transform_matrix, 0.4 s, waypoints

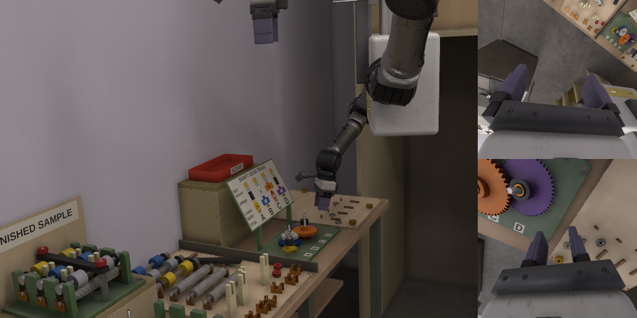R 252 -292 85, 19 6 -98, 31 -95 0, 38. L 327 461 729, 0 0 -100, 0 -100 0, 94. Base. Camera 173 1678 756, 18 -95 -23, -98 -17 -7
right matrix: 0.931 0.311 0.192 0.252 0.304 -0.950 0.065 -0.292 0.203 -0.002 -0.979 0.085; gripper: 0.038
left matrix: 1.000 0.000 0.000 0.327 0.000 -1.000 -0.001 0.461 0.000 0.001 -1.000 0.729; gripper: 0.094
base: 0.000 0.000 0.000

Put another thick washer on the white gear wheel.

right matrix: 0.955 0.297 0.000 0.216 0.297 -0.955 -0.001 -0.412 0.000 0.001 -1.000 0.045
left matrix: 1.000 0.001 0.000 0.327 0.001 -1.000 -0.001 0.461 0.000 0.001 -1.000 0.729
